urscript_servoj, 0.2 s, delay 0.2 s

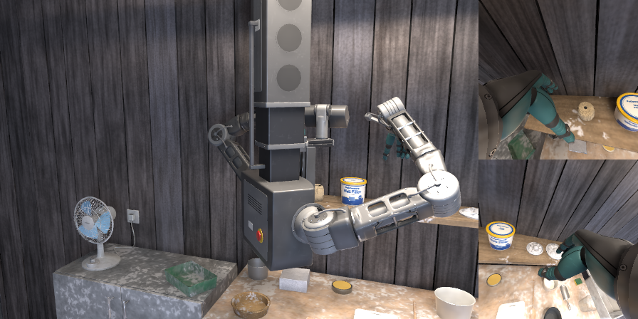R joints 113 31 -61 100 -91 91 -128, 452 -18 712, 6 19 -98, 90 42 14, 52, tips 39 21 125, 22 91 128, 4 85 126, -13 87 124. L joints 37 136 22 125 -61 110 -67, 256 357 711, 29 -1 -96, -15 -99 -3, 96, tips 15 12 123, 21 -106 124, 4 -106 125, -13 -107 122. Torso joints 535. Base. Camera -491 -1203 952, 28 95 -17, 96 -28 -1
servoj([1.9780, 0.5406, -1.0614, 1.7540, -1.5877, 1.5819, -2.2426]) # right
rq_move(117) # right
set_thumb([0.039, 0.021, 0.125]) # right
set_index([0.022, 0.091, 0.128]) # right
set_middle([0.004, 0.085, 0.126]) # right
set_ring([-0.013, 0.087, 0.124]) # right
servoj([0.6529, 2.3797, 0.3835, 2.1882, -1.0676, 1.9262, -1.1737]) # left
rq_move(0) # left
set_thumb([0.015, 0.012, 0.123]) # left
set_index([0.021, -0.106, 0.124]) # left
set_middle([0.004, -0.106, 0.125]) # left
set_ring([-0.013, -0.107, 0.122]) # left
set_torso([0.535])
set_base([0.000, 0.000, 0.0000])

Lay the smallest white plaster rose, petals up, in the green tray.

rq_move(255) # right
set_thumb([0.040, 0.075, 0.095]) # right
set_index([0.021, 0.079, 0.127]) # right
set_middle([0.004, 0.074, 0.125]) # right
set_ring([-0.012, 0.074, 0.121]) # right
set_base([0.000, 0.000, -0.0001])
